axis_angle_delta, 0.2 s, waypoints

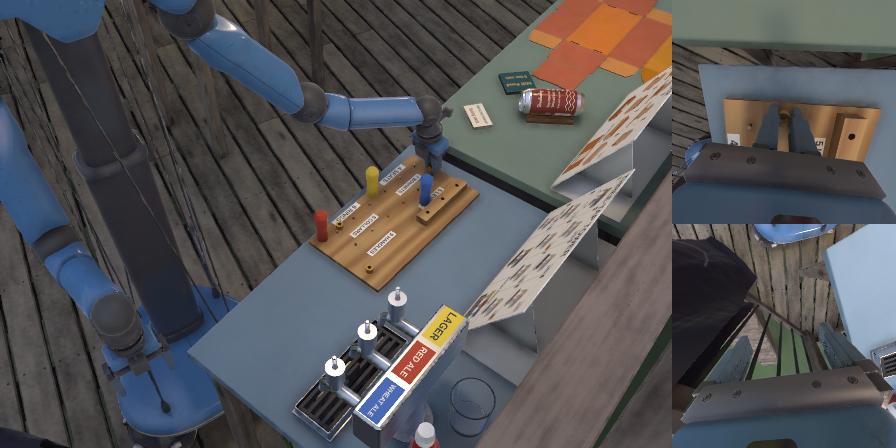R 478 -165 151, 0 0 -100, 0 100 0, 94. L 244 764 37, -3 20 -98, 99 14 0, 18. Base. Camera 1244 -154 1341, -56 33 -76, 54 84 -4

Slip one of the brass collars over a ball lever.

right position: 0.0 0.0 0.0
left position: 0.6 -0.5 3.2; rotation: 0.99 0.09 -0.07 0.1; gripper: 1.5
base: 0.0 0.0 0.0
